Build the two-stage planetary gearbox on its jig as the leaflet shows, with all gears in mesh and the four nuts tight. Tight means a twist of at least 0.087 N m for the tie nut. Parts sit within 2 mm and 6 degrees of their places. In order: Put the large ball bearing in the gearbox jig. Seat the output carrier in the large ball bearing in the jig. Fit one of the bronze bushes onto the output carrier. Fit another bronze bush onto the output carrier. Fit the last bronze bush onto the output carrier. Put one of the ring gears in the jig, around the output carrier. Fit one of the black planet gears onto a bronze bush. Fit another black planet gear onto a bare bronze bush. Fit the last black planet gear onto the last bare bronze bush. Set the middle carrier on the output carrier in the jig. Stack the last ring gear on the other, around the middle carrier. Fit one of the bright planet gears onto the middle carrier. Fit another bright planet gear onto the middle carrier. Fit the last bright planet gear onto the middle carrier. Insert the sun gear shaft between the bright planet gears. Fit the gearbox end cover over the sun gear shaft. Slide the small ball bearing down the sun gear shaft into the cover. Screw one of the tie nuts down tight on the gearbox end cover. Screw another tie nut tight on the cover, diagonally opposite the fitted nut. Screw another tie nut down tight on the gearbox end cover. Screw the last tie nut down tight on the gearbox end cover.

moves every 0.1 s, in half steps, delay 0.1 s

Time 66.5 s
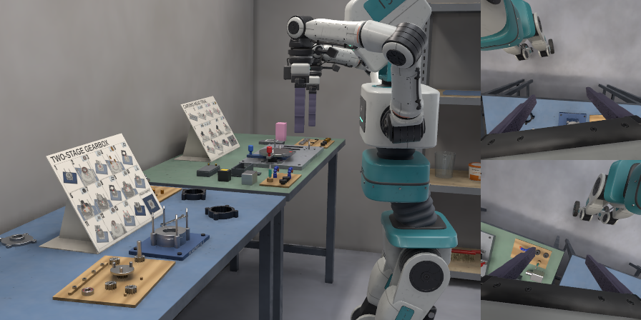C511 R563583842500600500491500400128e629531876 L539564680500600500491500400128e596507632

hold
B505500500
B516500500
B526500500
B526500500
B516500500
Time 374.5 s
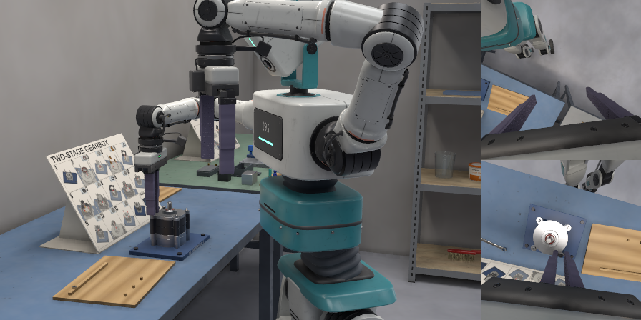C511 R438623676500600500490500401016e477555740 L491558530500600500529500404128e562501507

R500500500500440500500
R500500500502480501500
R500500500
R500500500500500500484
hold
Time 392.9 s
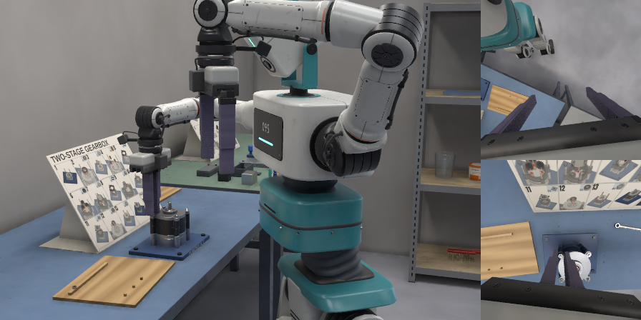C511 R438623676500600500528500596016e477555740 L491558530500600500529500404128e562501507

R500500500500396500500
R500500500500396500500
R500500500500394500500
R500500500500394500500
R500500500500394500500e501494498
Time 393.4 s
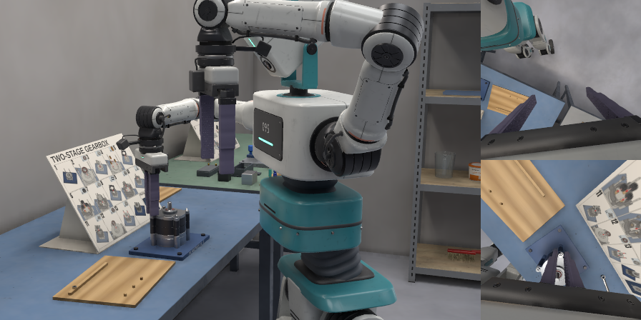C511 R438623676500600500442500581016e477556740 L491558530500600500529500404128e562501507

R500500500500394500500
R500500500500394500500
R500502500500394500500
R500500500500396500500
R500500500500396500500
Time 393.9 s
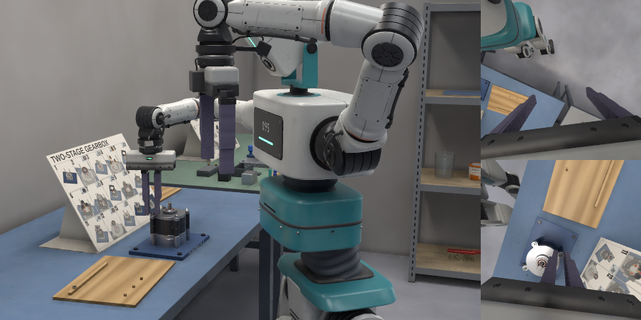C511 R438623676500600500400500494016e477555740 L491558530500600500529500404128e562501507

R500500500500394500500
R500500500500394500500e500494500 Le500502500
R500500500500394500500
R500500500500394500500
R500500500500394500500
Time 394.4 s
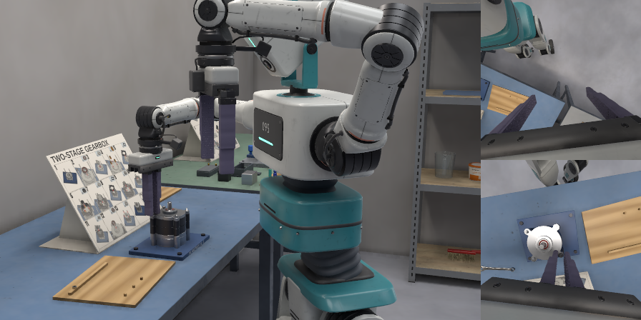C511 R438623675500600500451500413016e477555740 L491558530500600500529500404128e562501507

R500500500500396500500
R500500500500402500500
R500500500502438501500
hold
R500500500500498500500
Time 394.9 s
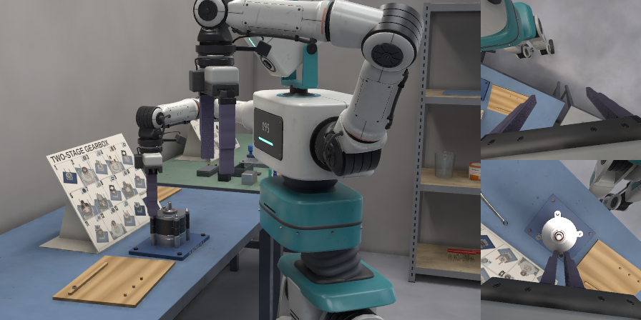C511 R438623675500600500526500404016e477556740 L491558530500600500529500404128e562501507

R500500500500500500484
hold
hold
hold
hold
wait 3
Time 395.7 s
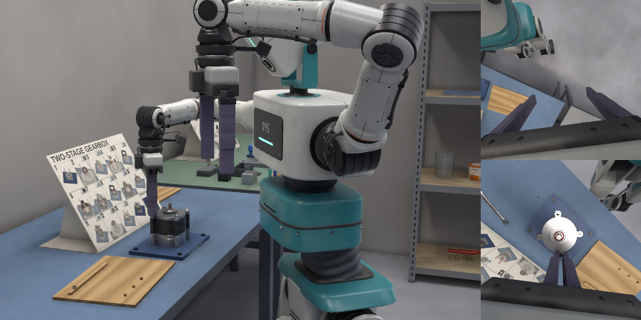C511 R438623675500600500527500404009e476556740 L491558530500600500529500404128e562501507

R501500503500546500500
R501500503500590500500e502494501 Le500502500
R500500500500606500500
R500500500500606500500
R500500500498606499500
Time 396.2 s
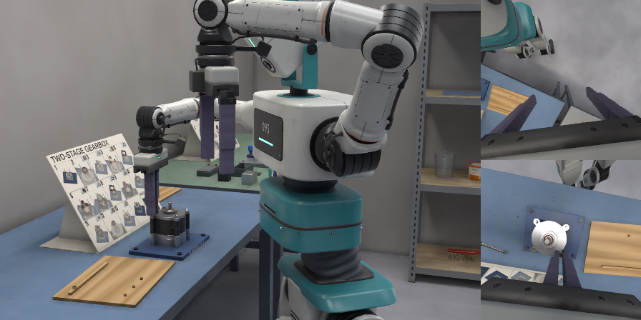C511 R438623675500600500464500407009e477555740 L491558530500600500529500404128e562501507

R500500500498606499500
R500500500500606500500
R500500500500606500500e501496498
R500500500500606500500
R500500500500606500500
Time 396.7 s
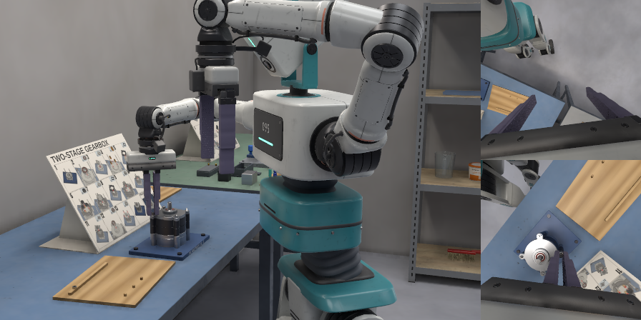C511 R438623676500600500400500491009e477555740 L491558530500600500529500404128e562501507

R500500500500608500500
R498500499500608500500
R498500499500606500500
R497500501499606502500e502494501 Le502500501
R497500501501606503500
